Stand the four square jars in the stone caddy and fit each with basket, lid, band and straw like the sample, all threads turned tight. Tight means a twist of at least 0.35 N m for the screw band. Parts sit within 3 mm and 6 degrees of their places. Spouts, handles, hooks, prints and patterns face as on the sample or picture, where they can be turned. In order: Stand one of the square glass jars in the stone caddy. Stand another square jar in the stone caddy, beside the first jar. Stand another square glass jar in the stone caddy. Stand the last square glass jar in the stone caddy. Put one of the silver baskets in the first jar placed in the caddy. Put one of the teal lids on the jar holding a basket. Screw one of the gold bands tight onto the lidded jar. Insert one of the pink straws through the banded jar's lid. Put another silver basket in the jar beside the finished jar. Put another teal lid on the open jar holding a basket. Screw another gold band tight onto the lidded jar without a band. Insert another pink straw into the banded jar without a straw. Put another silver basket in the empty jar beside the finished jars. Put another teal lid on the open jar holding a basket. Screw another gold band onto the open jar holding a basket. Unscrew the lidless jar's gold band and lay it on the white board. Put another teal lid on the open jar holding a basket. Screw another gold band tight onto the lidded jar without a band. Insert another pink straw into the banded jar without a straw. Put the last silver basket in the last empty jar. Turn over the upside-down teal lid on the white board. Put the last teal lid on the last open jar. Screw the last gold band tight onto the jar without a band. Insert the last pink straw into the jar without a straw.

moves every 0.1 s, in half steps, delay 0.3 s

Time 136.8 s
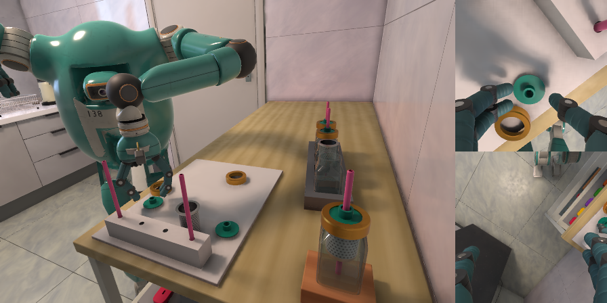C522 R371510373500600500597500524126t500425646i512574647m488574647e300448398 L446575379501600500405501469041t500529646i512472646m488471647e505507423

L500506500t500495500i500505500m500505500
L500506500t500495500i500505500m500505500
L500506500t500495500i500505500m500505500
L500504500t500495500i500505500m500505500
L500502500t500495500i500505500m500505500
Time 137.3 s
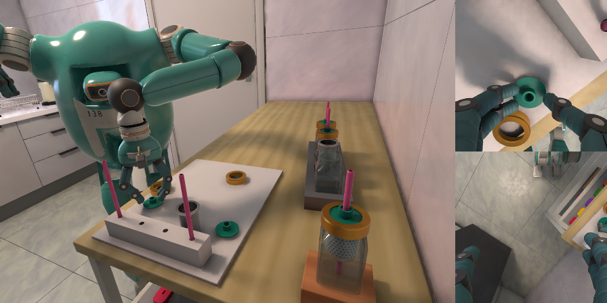C522 R371510373500600500597500524126t500425646i512574647m488574647e300448398 L445577379501600500405501469026t500522646i512478646m488478647e504508423

Lt500495500i500505500m500505500
Lt500495500i500505500m500505500
Lt500495500i500505500m500505500
Lt500495500i500505500m500505500
Lt500498499i500501499m500501499
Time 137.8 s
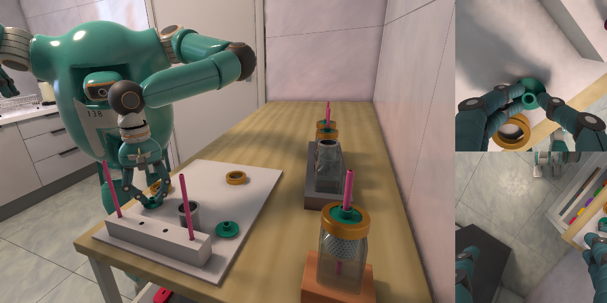C522 R371510373500600500597500524126t500425646i512574647m488574647e300448398 L445577379501600500405501469012t500514646i512486647m488486647e504509423

Lt500495497i500503498m500503498
Lt500493496i500506497m500505497
hold
hold
hold
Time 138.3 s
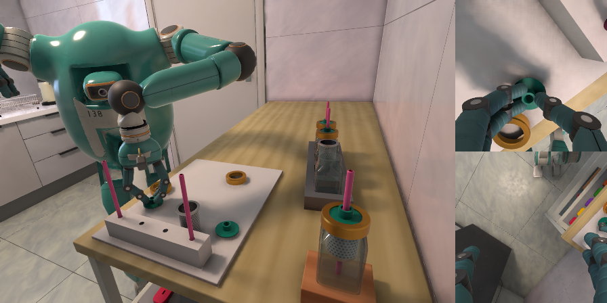C522 R371510373500600500597500524126t500425646i512574647m488574647e301448398 L445577379501600500405501469007t500512645i512487646m488488646e504509423

L513482496501498502500
L533464491501494502500
L564456483500484500500
L591456481500476500500
L613458484500472500500
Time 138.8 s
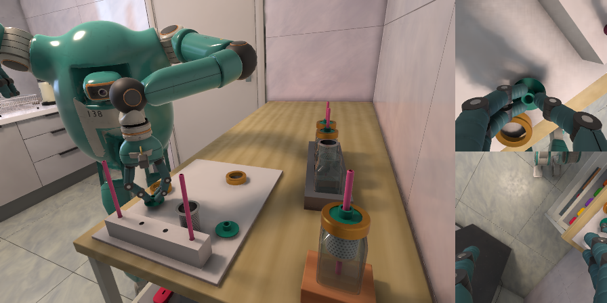C522 R371510373500600500597500524126t500425646i512574647m488574647e300448398 L449574378500600500406500467007t500511645i512488646m488488646e507506424

L620462495500470500500
L623466504502468499500
L625466510502468499500
L623468517500468500500e541464562
L623470523499468498500
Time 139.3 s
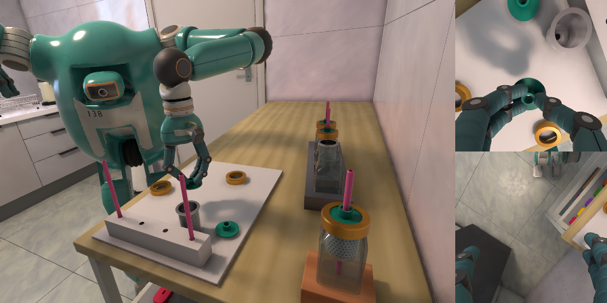C522 R371510373500600500597500524126t500425646i512574647m488574647e300448398 L478563376500600501417500444007t500511645i512488646m488488646e519498437

L623470527499468498500
L621470530500468500500
L622470532500470500500
L621472534502470499500
L621476534502468499500
